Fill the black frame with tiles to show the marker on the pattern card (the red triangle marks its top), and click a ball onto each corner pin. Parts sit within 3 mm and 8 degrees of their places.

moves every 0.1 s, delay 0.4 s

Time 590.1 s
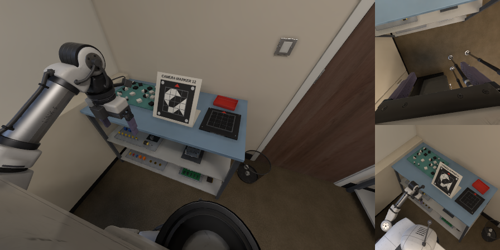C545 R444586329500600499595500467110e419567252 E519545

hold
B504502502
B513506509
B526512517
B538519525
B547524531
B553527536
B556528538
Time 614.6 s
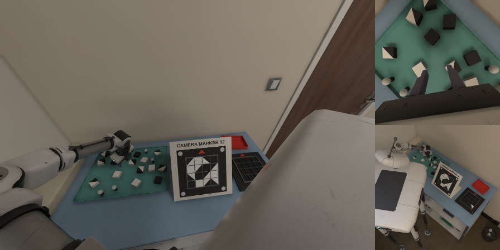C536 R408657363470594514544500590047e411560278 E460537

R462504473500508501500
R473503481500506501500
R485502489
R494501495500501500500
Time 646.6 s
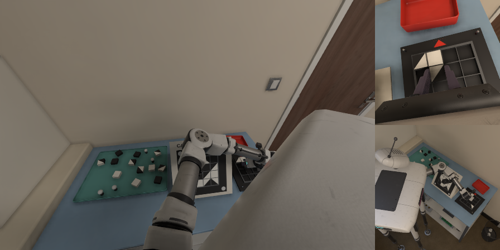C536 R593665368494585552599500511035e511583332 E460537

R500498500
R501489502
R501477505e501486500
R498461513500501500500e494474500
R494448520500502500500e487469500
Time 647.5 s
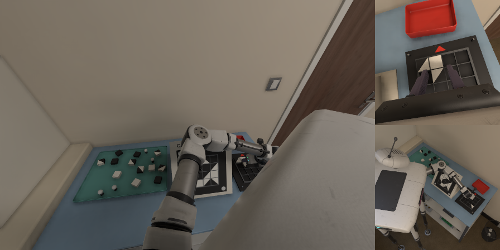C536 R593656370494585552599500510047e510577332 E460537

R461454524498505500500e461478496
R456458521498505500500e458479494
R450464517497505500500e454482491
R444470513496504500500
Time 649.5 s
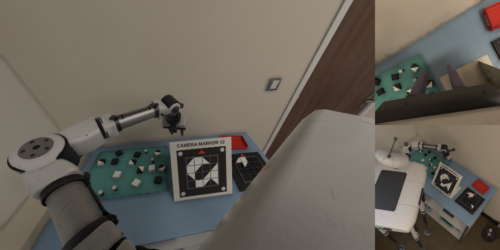C536 R483619381506594532599499486047e418562292 E460537

R442527479496499501500e484514466
R442527480497498500500e487514468
R443528479497498500500e489514469
R443529479497498501500e491515471
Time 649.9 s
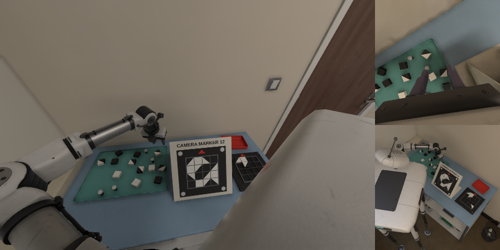C536 R462628374505596529599499486047e411567281 E460537

R443529479497498501500e493515474
R444529480498497501500e494516474
R446529481498497500500e496514480
R451528483498497500500
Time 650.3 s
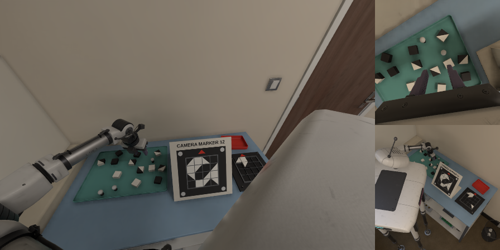C536 R435641364504597524599499488047e404575263 E460537

R464521488
R478514492500498501500
R489507496
hold
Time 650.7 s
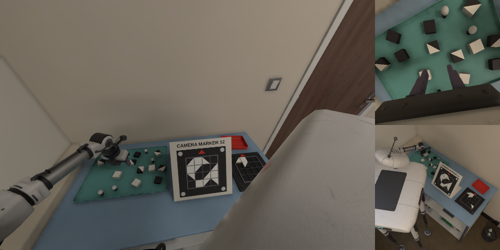C536 R414653357503598521600498491047e402580256 E460537

hold
hold
R501506501
R501513501
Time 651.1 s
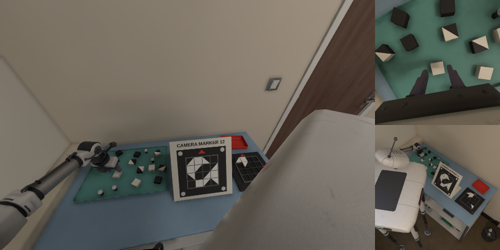C536 R403659353502598521600499494047e401584252 E460537

R500516500
R500514500e500504502
R500511500
R500507500
R500503500
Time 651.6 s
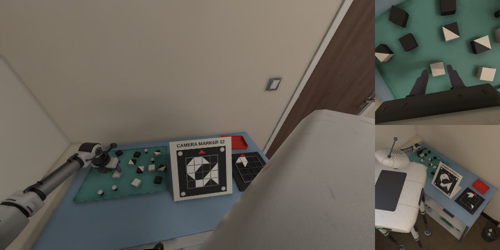C536 R403662354502598521600499494047e402585253 E460537

hold
hold
R500500500500500500460
R500500500500500500460
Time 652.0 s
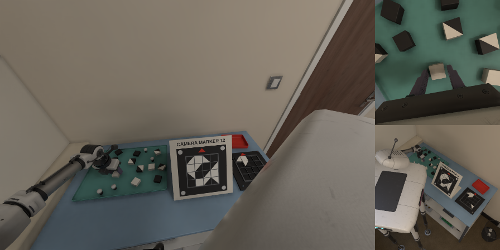C536 R403664354502598521600499494047e402585253 E460537

R500500500500500500460
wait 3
R500500500500500500460
R500500500500500500490
R500500500500500500490
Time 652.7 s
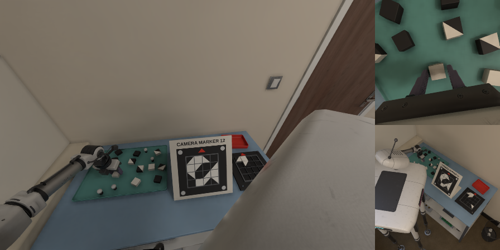C536 R403665354502598521600499494043e402585253 E460537

R500500500500500500490
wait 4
R500490500
R501478501
R508463505500502500500
R518453509499505500500e502473508
R533454514499506500500e503473513
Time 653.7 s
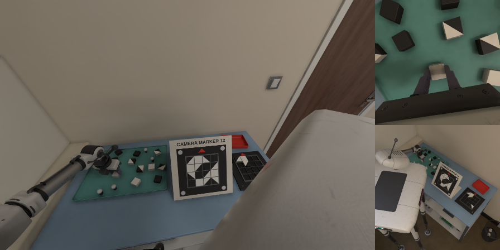C536 R403665354502598521600499494035e402585254 E460537

R545461517500506500500e504479517
R553469518500505500500e506481523
R555474518500504499500e507484525
R557476518500504499500e509484528
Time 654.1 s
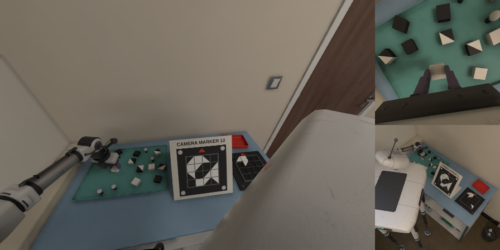C536 R408647356503598520599499490035e402575256 E460537

R557477517500504500500
R559479517500503500500
R559480517500502500500e515487534
R559481517500502499500e518486535
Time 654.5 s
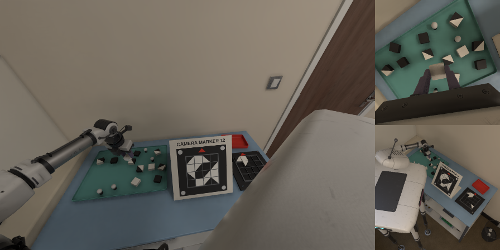C536 R430635364504598520599499483035e405568266 E460537

R559481516500502500500e521485536
R560483515e523489537
R560484515500501500500e526489537
R561486515e529489536
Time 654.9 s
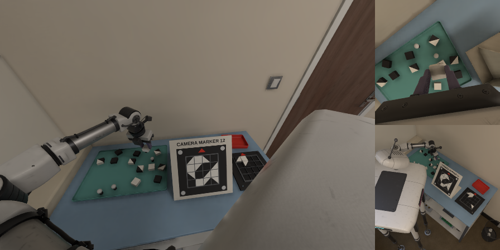C536 R455626371505598519598500479035e412562281 E460537

R561486514e532491536
R562488513e534493535
R562489512e537493534
R562492511500499499500e540494532
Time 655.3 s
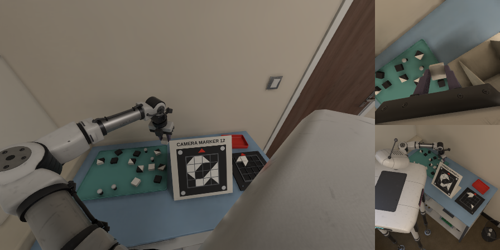C536 R477620376505598519597500477035e420558293 E460537

R562494510501498499500e543496531
R563495509501498500500e546497529
R563497508500498500500e549498527
R563500506500497500500e551500524
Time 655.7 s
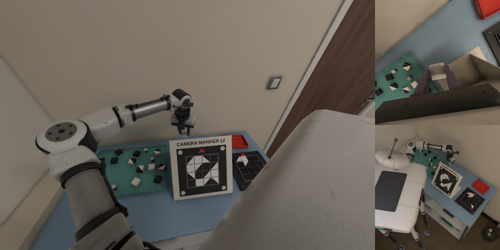C536 R503615382505598519597500477035e435555308 E460537

R563503505501496500500e552503521
R563508502501495500500e552506518
R562512499500495499500e552508515
R559518495500494499500e550510512
